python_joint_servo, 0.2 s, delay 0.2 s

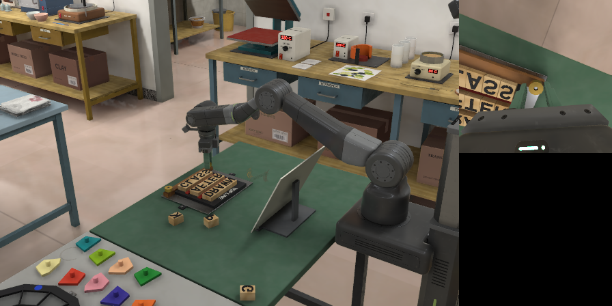R joints -3 77 28 0 75 -23, 806 -31 42, 0 0 -100, 43 -90 0, 35. Torso joints 533. Base. Camera -430 1477 1024, 54 -72 -43, -81 -59 -2
arm.servo_j([-0.044, 1.343, 0.490, 0.004, 1.308, -0.402])
arm.gripper.move(0.035)
torso.move(0.533)
base.move(0.000, 0.000, 0.000)

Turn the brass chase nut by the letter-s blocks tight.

arm.servo_j([-0.044, 1.341, 0.496, 0.004, 1.298, -1.369])
